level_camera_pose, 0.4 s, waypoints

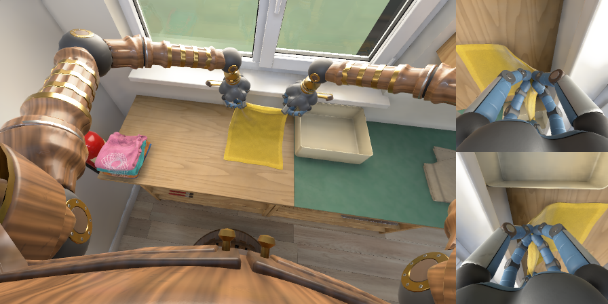R 291 750 622, -7 97 22, -81 7 -58, 1, tips 0 -8 177, 10 5 178, -2 13 173, -14 6 177. L 43 748 662, 13 97 19, -59 -8 80, 7, tips 0 12 179, 14 -1 180, 0 -15 180, -13 2 171. Base. Camera 1774, 0 88 47, 100 0 0
R573688406493597522419507442001t500500500i500500500m500500500r500500500 L511687415513597519441492580007t500500500i500500500m500500500r500500500 B500500500

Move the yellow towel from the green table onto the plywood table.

R567707372489599495420488441000t500523483i466495474m502477484r531494477 L504707382509599492442512580000t500473482i460501470m500540470r519498487
